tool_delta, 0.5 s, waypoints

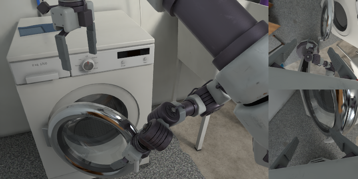R -46 644 561, -48 79 39, 48 -13 86, 104. L -150 262 567, 0 100 0, 45 0 89, 104. Camera 1205, 0 55 84, 100 1 0

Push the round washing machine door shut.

R520560524496501501500 L500500500500500500500
